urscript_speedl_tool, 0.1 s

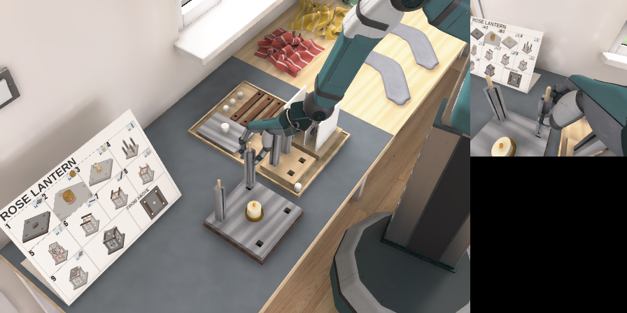R 33 1034 849, -33 86 -40, -77 0 64, 19, tips 15 29 124, 24 63 126, 7 64 125. Base. Camera 1197, -1 77 64, 100 1 0

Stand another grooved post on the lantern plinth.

speedl(in_tool([-0.013, -0.001, 0.018, 0.00, 0.00, 0.00]), a=5)
rq_move(247)
set_thumb([0.000, 0.000, 0.000])
set_index([0.000, 0.000, 0.000])
set_middle([0.000, 0.000, 0.000])
set_base([0.000, 0.000, 0.00])
